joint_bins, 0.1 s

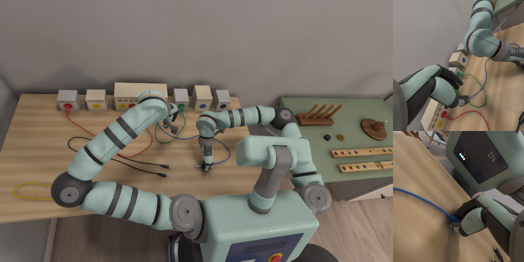R joints 129 25 -89 91 -65 96 53, 374 82 814, 0 0 -100, -100 -1 0, 10, tips 13 30 103, 18 52 104, 3 53 105. L joints 125 106 -64 124 140 -88 44, 465 243 1001, 0 0 -100, -81 58 0, 26, tips 13 -20 104, 18 -59 105, 3 -59 105. Torso joints 67. Base. Camera 2 339 1653, 53 -24 -81, -15 -97 19

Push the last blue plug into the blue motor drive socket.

130 134 131 129 131 127 134 0 128 128 128 128 128 128 128 128 128 128 128 128 128 128 128 128 84 128 128 128 128 128 128 128 128 128 128 128 128 128
